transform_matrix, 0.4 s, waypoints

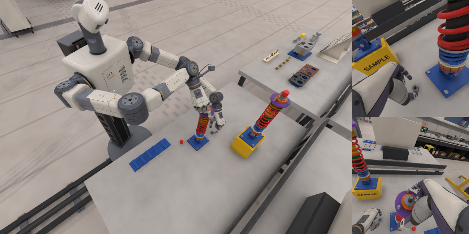R 610 102 345, 29 24 -93, 65 -76 0, 71, tips 15 -12 123, 15 104 124, 6 44 74, -10 41 65, -21 39 59. L 671 210 52, -12 -23 -97, -88 47 0, 22, tips 15 -21 124, 15 -72 125, 6 -43 75, -10 -40 66, -22 -39 60. Base. Camera 721 -455 987, -28 54 -80, 87 49 3
right matrix: 0.709 0.645 0.285 0.610 0.598 -0.764 0.241 0.102 0.374 -0.001 -0.928 0.345; gripper: 0.071; thumb: 0.015 -0.012 0.123; index: 0.015 0.104 0.124; middle: 0.006 0.044 0.074; ring: -0.010 0.041 0.065; little: -0.021 0.039 0.059
left matrix: -0.456 -0.882 -0.119 0.671 -0.852 0.471 -0.229 0.210 0.257 -0.003 -0.966 0.052; gripper: 0.022; thumb: 0.015 -0.021 0.124; index: 0.015 -0.072 0.125; middle: 0.006 -0.043 0.075; ring: -0.010 -0.040 0.066; little: -0.022 -0.039 0.060
base: 0.000 0.000 0.000

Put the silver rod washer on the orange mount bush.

right matrix: 0.624 0.727 0.287 0.609 0.660 -0.686 0.306 0.098 0.419 -0.002 -0.908 0.372; thumb: 0.015 -0.010 0.123; ring: -0.010 0.040 0.066; little: -0.021 0.038 0.058
left matrix: -0.456 -0.882 -0.121 0.672 -0.852 0.471 -0.228 0.210 0.258 -0.001 -0.966 0.050; gripper: 0.021; thumb: 0.015 -0.022 0.125; ring: -0.010 -0.041 0.066
